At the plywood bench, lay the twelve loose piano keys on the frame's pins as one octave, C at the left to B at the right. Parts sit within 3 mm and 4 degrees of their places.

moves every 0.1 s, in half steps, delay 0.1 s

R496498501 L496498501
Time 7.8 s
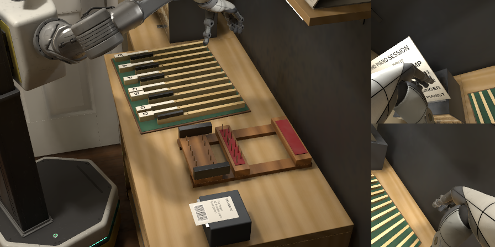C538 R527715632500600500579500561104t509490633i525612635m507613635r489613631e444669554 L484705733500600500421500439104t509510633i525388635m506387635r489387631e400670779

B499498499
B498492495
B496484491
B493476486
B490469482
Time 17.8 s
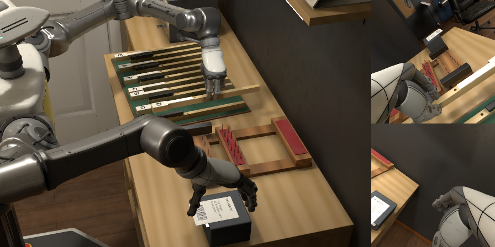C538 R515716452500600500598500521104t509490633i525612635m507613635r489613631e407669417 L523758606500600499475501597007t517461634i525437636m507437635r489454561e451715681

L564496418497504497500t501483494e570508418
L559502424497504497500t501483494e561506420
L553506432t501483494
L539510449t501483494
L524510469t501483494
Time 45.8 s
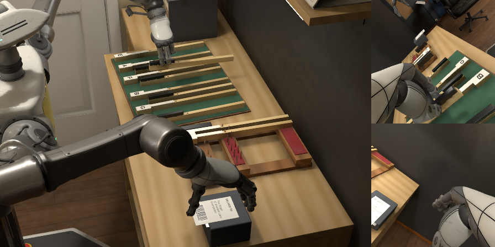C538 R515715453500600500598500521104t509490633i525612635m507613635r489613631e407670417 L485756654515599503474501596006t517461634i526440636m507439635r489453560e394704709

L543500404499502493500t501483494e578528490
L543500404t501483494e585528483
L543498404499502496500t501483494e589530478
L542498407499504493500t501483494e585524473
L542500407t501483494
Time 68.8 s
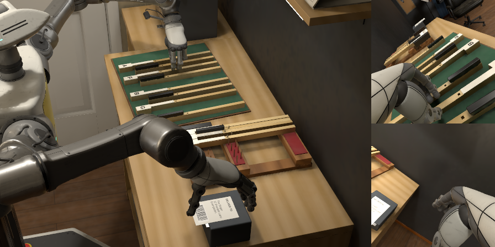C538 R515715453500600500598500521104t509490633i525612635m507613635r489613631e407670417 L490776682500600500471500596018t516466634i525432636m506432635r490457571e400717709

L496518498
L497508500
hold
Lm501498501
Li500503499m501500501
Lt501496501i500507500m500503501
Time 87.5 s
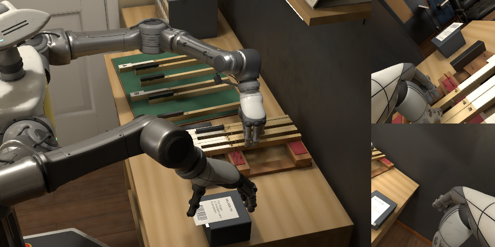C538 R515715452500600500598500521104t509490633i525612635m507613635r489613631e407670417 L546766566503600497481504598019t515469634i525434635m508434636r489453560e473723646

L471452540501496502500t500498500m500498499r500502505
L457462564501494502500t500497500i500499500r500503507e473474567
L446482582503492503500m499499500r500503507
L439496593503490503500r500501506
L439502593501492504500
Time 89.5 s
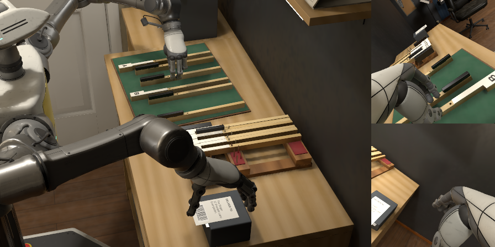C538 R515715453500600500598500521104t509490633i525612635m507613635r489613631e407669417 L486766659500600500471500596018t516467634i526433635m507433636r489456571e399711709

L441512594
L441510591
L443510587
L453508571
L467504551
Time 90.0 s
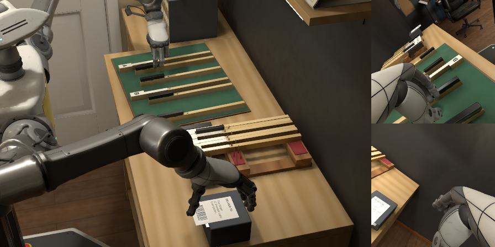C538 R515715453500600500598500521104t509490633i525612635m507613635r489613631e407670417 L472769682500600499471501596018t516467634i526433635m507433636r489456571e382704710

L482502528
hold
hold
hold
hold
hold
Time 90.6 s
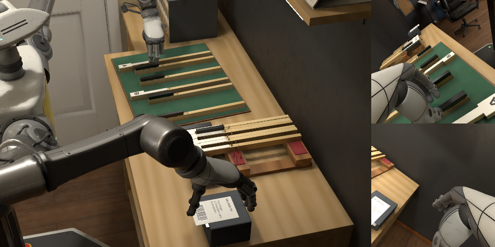C538 R515715453500600500598500521104t509490633i525612635m507613635r489613631e407670417 L469770686499600500471500596018t516467634i526433635m507433636r489456571e381703710

hold
L497500497
hold
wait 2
L498506501500500497500
L498516501
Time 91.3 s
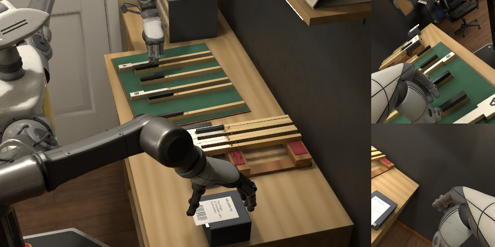C538 R515715453500600500598500521104t509490633i525612635m507613635r489613631e407670417 L469770685500600500471500596018t516467634i526433635m507433636r489456571e381703710

L499520498
L499520498
L497516500
L497512500
L499508498
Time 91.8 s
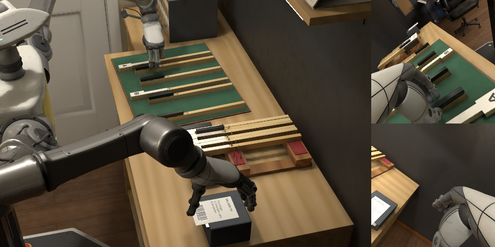C538 R515715453500600500598500521104t509490633i525612635m507613635r489613631e407670417 L469775685500600500471500596018t516467634i526433635m507433636r489456571e381705710

hold
hold
Li500501500m500502500
Lt501497501i500505500m500505500
Lm500505500
Lt501496500i500505500m500506500
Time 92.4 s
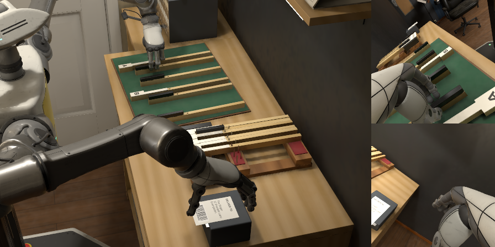C538 R515715453500600500598500521104t509490633i525612635m507613635r489613631e407670417 L469776685500600500471500596014t516466634i526435635m507436636r489456571e381706710

Lt501494500i500505500m500506500
Lt500499500i500505500m500506500
Li500506500m500500499
Lt501492498i499502499m500504498
Lt502483495i499504498m500506497r500500497
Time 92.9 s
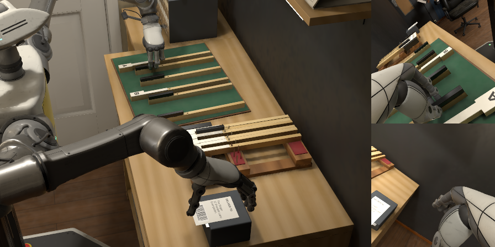C538 R515715453500600500598500521104t509490633i525612635m507613635r489613631e407670417 L470776685500600500471500596009t516466635i526441636m507440636r489456571e381705710

Lt503478492i498506496m499509496
L498496501t502480493i498508497r500500497
L497482500t502481493i498509496m499511495r500500497
L497464500t502482494i498510497r500500497
L499436498t502482494r500500497
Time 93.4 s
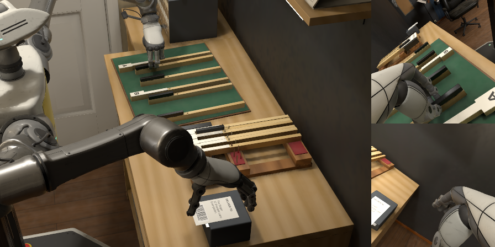C538 R515715453500600500598500521104t509490633i525612635m507613635r489613631e407670417 L469774685500600500471500596006t516462634i526440635m507440636r489456567e381704710

L502416493t502481494r500499497
L514422467t502481494r500499497
L527442438499502498500t502481493m499510495r500499497e526496499
L537468417500502497500t502481493r500499497e540506501
L542488404500502497500t502481493
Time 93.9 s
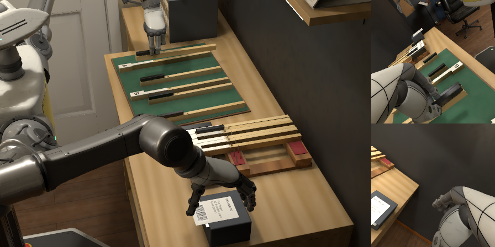C538 R515715453500600500598500521104t509490633i525612635m507613635r489613631e407670417 L474756676501600500471500596006t516463635i526440636m507441636r489455562e385701709

L544498400499502496500t502481493r500499499
L546498399500502494500t502481493r500499499
L546498399499502493500t502481493
L546498399498502494500t502481493e576524488
L546498399499502496500t502481494e584520482
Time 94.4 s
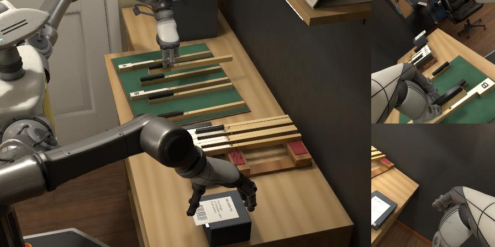C538 R515715453500600500598500521104t509490633i525612635m507613635r489613631e407670417 L487756649504600501473501596006t516463634i526440636m507441636r489454560e404709708

L545498397499502496500t502481494
L545500397499502493500t502481494
L544500400499502493500t502481493
L544498400498502494500t502481493
L546498399498502494500t502481493e586512454
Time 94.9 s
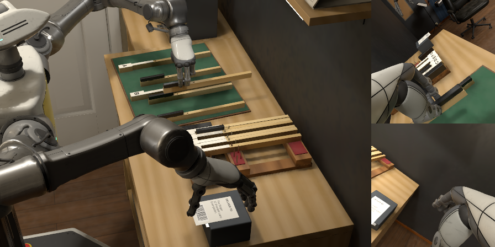C538 R515715452500600500598500521104t509490633i525612635m507613635r489613631e407670417 L500755621507600501475501597006t516463635i526440636m507441636r489454560e428715699

L546500402500502494500t502481493
L546498402500502494500t502481494
L546498399499502493500t502481494
L544500400499502493500t502481494
L546500402t502481493
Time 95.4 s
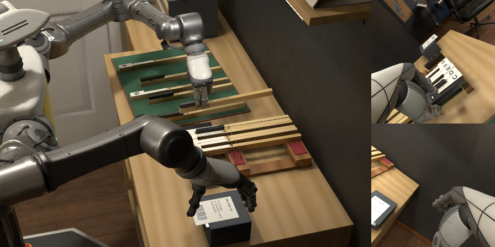C538 R515715452500600500598500521104t509490633i525612635m507613635r489613631e407670417 L513755593511599501478502597006t516463635i526440636m507441636r489454560e450717682

L545498405498502494500t502481493
L542504410498502494500t502481493e559506424
L537508419500502494500t502481494e550502429
L526510441t502481494
L518510462t502481494
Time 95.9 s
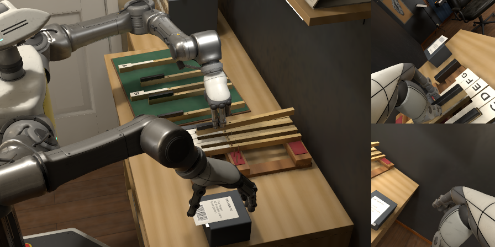C538 R515715452500600500598500521104t509490633i525612635m507613635r489613631e407670417 L524757569513599501480502598006t516463635i526440636m507441636r489454560e465718663

L507506484t502481493
L500502497t502481493
Lt502481493
L498498501499500498500t502481494
L498498501t502481494
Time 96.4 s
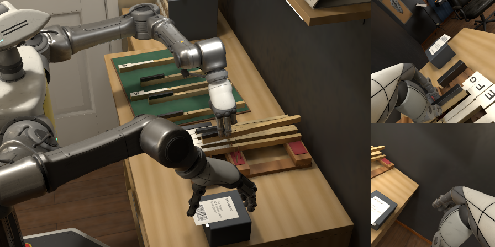C538 R515715452500600500598500521104t509490633i525612635m507613635r489613631e407670417 L526758565514599501480502598006t516463634i526440636m507441636r489454560e466719661

L497502500496500495500t502481494
L497506500495502494500t502481493
L497508500496502495500t502481493
L498508501t502481493
L498508501t502481494
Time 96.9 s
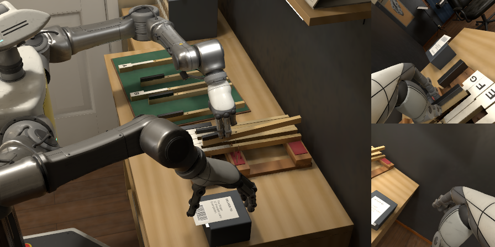C538 R515715452500600500598500521104t509490633i525612635m507613635r489613631e407670417 L527759565517598498480506598006t516463634i526440636m507441636r489454560e466721662

L497508500t502481494
L496508501t502481494
L497510503t502481493
L500510503498500501500t502481493
L498508501498500504500t502481493
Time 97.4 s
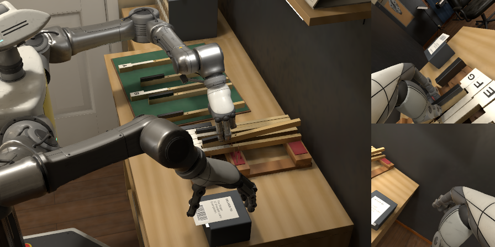C538 R515715452500600500598500521104t509490633i525612635m507613635r489613631e407670417 L526763565517599498481506598006t516463635i526440636m507441636r489454560e465723662

L498508501t502481494
L498508501500500503500t501481494
L500508503498500504500t501481494
L501508502498500504500t502481493
L501508502500500506500t502481493
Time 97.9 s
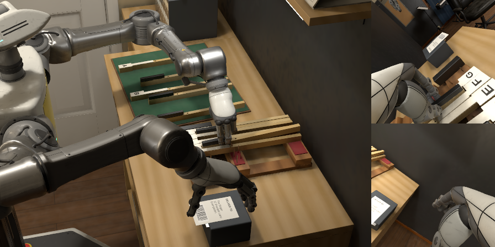C538 R515715452500600500598500521104t509490633i525612635m507613635r489613631e407670417 L527765565513599496480506598006t516463635i526440636m507441636r489454560e466725662

Lt501481493
L498500501498500501500t501481494
Lt501481494
Lt501481494
Lt501481493
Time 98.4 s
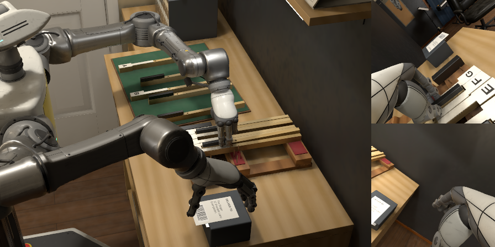C538 R515715452500600500598500521104t509490633i525612635m507613635r489613631e407670417 L527767565510599496480506598006t516463634i526440636m507441636r489454560e466726661

Lt501481493
Lt501481493
L498500504t501481494
Lt501481494
Lt501481494
Lt501481494
Lt501481494
Lt501490497i499505498m499506497
Lt500499500i500501500m500501500
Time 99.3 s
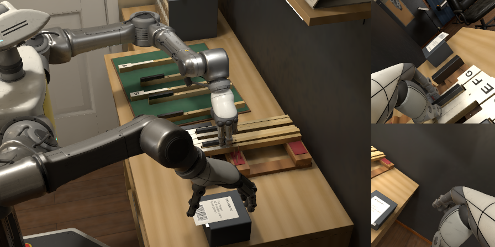C538 R515715452500600500598500521104t509490633i525612635m507613635r489613631e407670417 L527767565510599496480506598006t516463635i526440636m507440636r489454560e466726661

Lt500501500i500499500m500499500
hold
Lt500501499i500499499m500499499
Lt500501500
Lt499505500i500496500m500496500
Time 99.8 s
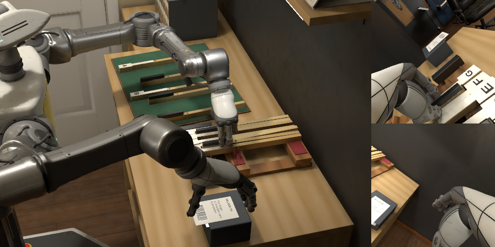C538 R515715452500600500598500521104t509490633i525612635m507613635r489613631e407670417 L527767565510599496480506598010t516464634i526438636m507438636r489454560e466726661

Lt499506500i500492500m500493500r500502505
Lt499507500i500494500m500495500
Li500498500m500497499r500500507
L497492503t500502500m500500499r500501506
L497476503r500501506
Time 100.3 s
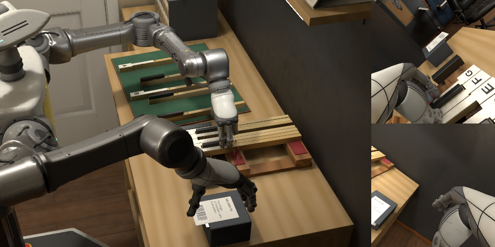C538 R515715452500600500598500521104t509490633i525612635m507613635r489613631e407670417 L527766565510599496480506598021t515470634i526432636m507432635r489455567e466725661

L489464517502498499500t500499500
L473464549504494499500t500497500
L461472577504492499500t501496500e460476562
L454486591506492498500e448482572
L450498596506492498500e441488573
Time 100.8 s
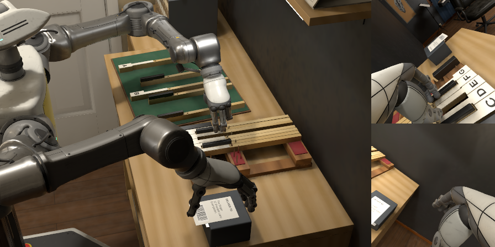C538 R515715452500600500598500521104t509490633i525612635m507613635r489613631e407669417 L520759580513599500475503597018t516467634i526433636m507433635r489456571e457720674

L452504598504492499500e432490575
L452504598504496499500e428488570
L450506599503498500500e425494566
L450506599503498500500
L450510599
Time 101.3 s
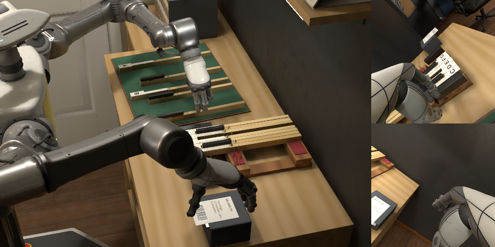C538 R515715452500600500598500521104t509490633i525612635m507613635r489613631e407670417 L507761606515599503471501596017t516466634i526433636m507433635r489456571e436717694

L452512598
L453510599500500503500
L451510601
L450512599
L450512599e414472525
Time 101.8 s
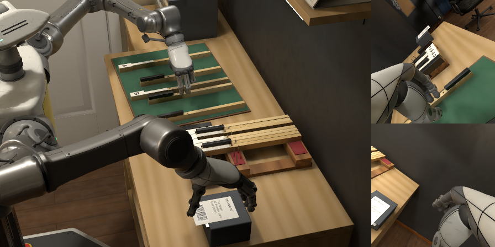C538 R515715452500600500598500521104t509490633i525612635m507613635r489613631e407670417 L495764633514599503471501596017t516466634i526433636m507433635r489456571e411714706

L452510598
L452510598
L452512598
L453510599
L451510601
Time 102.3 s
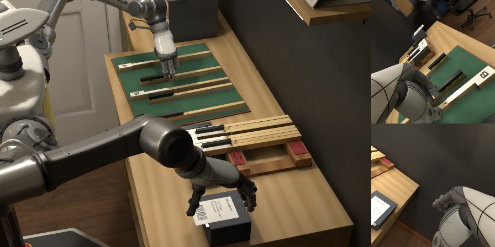C538 R515715453500600500598500521104t509490633i525612635m507613635r489613631e407670417 L482767660514599503471501596017t516466634i526433636m507433635r489456571e388706710

L452510598
L452510598
L453510597
L455510595
L459508582
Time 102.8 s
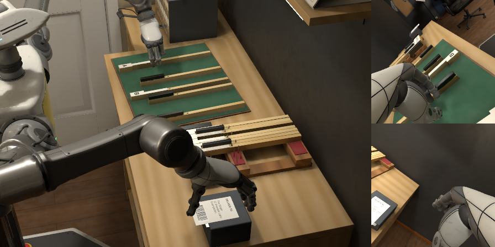C538 R515715453500600500598500521104t509490633i525612635m507613635r489613631e407670417 L469770686514599503471501596017t516466634i526433636m507433635r489456571e374698708

L471506558
L484504534
hold
L497498503
hold
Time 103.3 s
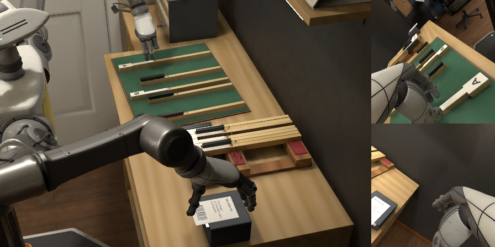C538 R515715453500600500598500521104t509490633i525612635m507613635r489613631e407670417 L465771695514599503471501596017t516466634i526433636m507433635r489456571e372697708

hold
hold
hold
L497498497
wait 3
L499512498
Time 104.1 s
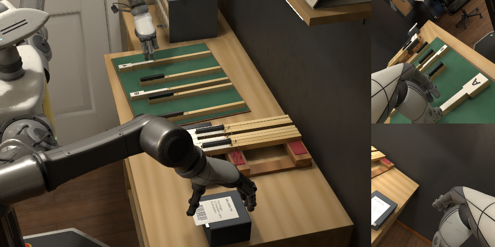C538 R515715453500600500598500521104t509490633i525612635m507613635r489613631e407670417 L465771695513599504471500596017t516466634i526433636m507433635r489456571e372697708

L500524497
L499530498
L499528498
L499522498
L497516497
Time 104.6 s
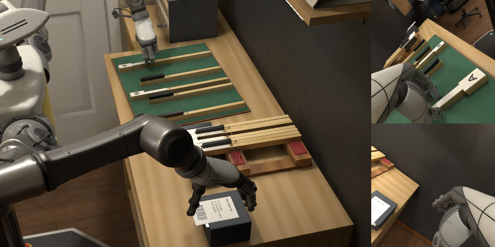C538 R515715453500600500598500521104t509490633i525612635m507613635r489613631e407670417 L465778694513599503471501596017t516466634i526433636m507433635r489456571e373700709

L497508500
L497502500
hold
Lt500499500i500503500m500502500
Lt501496500i500506500m500505500
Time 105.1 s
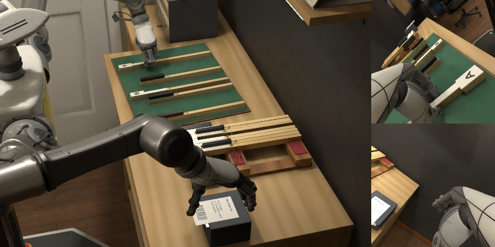C538 R515715453500600500598500521104t509490633i525612635m507613635r489613631e407670417 L465780694513599504471500596017t516466634i526433636m507433635r489456571e374700709

Li500506500
Lt501496500i500506499m500505500
Lt500501500i500502499m500505500
Lt500499500i499502500m500501500
Lt501492498i499504499m499502499r500500499
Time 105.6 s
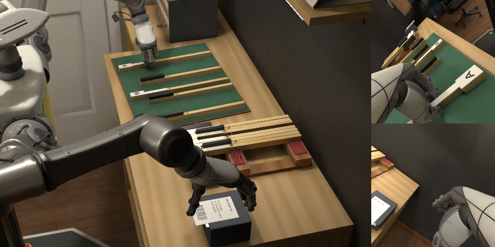C538 R515715453500600500598500521104t509490633i525612635m507613635r489613631e407670417 L465779694513599504471500596010t516465635i526438635m507439636r489456571e374700709

Lt502484495i498507498m499504497r500500497
L500496500t502481493i498509496m499507496
L499484498t502482494r500500497
L499472498t501483494i498510496m500508496r500500497
L497464500t501483495r500500497
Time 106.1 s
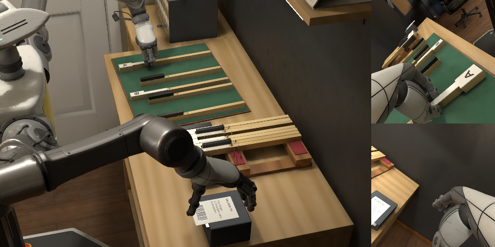C538 R515715453500600500598500521104t509490633i525612635m507613635r489613631e407670417 L465778694513599504471500596007t516462634i525439635m506438635r489456568e373699708

L497464500t501483495r500500497
L499478498t501483495r500499497
L499492498t501483494r500499497
Lt501483494r500499497
Lt501483494
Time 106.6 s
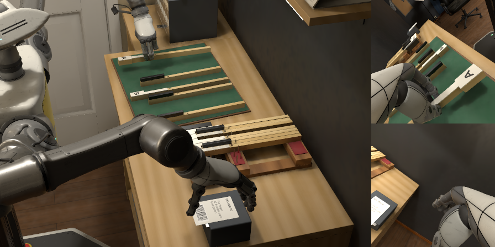C538 R515715453500600500598500521104t509490633i525612635m507613635r489613631e407670417 L465772694513599504471500596007t516462634i525439635m507438635r489455563e372697708

L497496500t501483494r500499498
L497482500t501483494
L500462497t501483494r500498499
L509442479t501483494i499510497
L518434456t501483494
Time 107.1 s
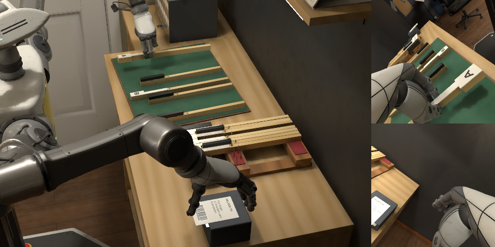C538 R515715453500600500598500521104t509490633i525612635m507613635r489613631e407670417 L466766694513599504471500596007t516462634i525439635m507438635r489454560e372695707

L527456430502502499500t501483494e520500502
L538484408500502497500t501483494e534512506
L544496400t501483494i497509497
L543498399500500497500t501482494
L543498399499502496500t501482494
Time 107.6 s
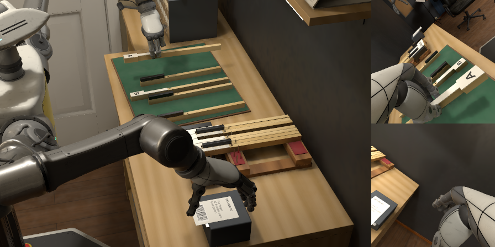C538 R515715453500600500598500521104t509490633i525612635m507613635r489613631e407670417 L475759672514599505472500596007t516462634i526439636m507438635r489453560e381699709

L543498399499502496500t501483494
L543498399t501483494
L543498399499502496500t501483494
L543500399t501483494e583530490
L543500399499502496500t500483494
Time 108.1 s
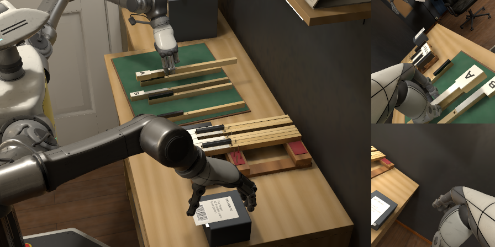C538 R515715453500600500598500521104t509490633i525612635m507613635r489613631e407670417 L488759644516599505473500596007t516462634i526439636m507438635r489453560e402709708

L542498397t500483494
L542498397499500496500t500483494
L543498399499500496500t500483494
L543498399499502496500t500483494
L543500399499502496500t500483494
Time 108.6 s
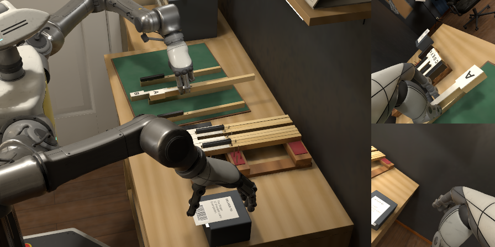C538 R515715452500600500598500521104t509490633i525612635m507613635r489613631e407670417 L500759616518598505474500597007t516462634i526439636m507438635r489453560e428716699

L543500399t500483494e592516444
L543500399499502496500t500483494
L544498400t500483494
L544498400499500496500t500483494m499508497
L543500402500500494500t500483494
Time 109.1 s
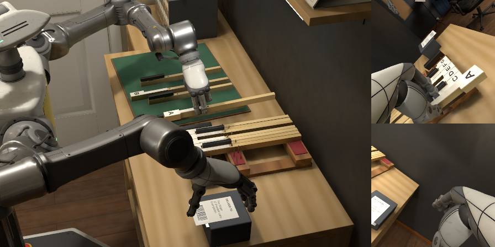C538 R515715452500600500598500521104t509490633i525612635m507613635r489613631e407670417 L513759588520598505475500597007t516462634i526439636m507438635r489453560e452720681

L543500402t500483494
L543498402499502496500t500483494
L539502407t500483494
L534508419t500483494
L526510441499500496500t500483494
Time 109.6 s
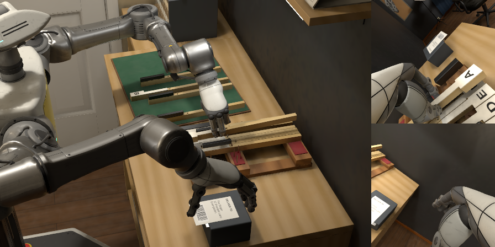C538 R515715452500600500598500521104t509490633i525612635m507613635r489613631e407670417 L524759562521598505476500597007t516462634i526439636m507438636r489453560e468721658

L516512463t500483494
L507508484497500497500t500483494
Lt500483494m499508496
Lt500483494
Lt499483494
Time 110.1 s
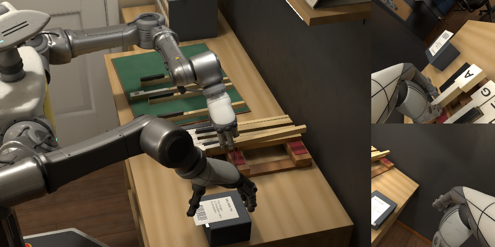C538 R515715452500600500598500521104t509490633i525612635m507613635r489613631e407670417 L528761554523597504477501597007t516462634i526439636m507438636r489453560e470723653

Lt499483494
Lt499483494
Lt499483494
L498498504t499483494
Lt499483494
Lt499483494
